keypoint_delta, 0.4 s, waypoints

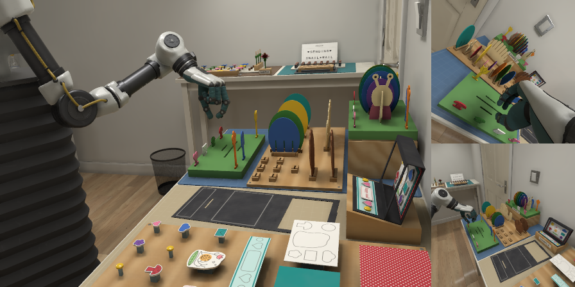R -26 273 1089, 3 98 -18, 94 -9 -33, 12, tips 15 33 125, 24 61 125, 6 60 125, -10 40 66, -21 39 59. Base. Camera 383, -3 31 95, 100 9 0

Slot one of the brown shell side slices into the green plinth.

R500500501505500499497501502m500500500r500500500l501500499 B571529422
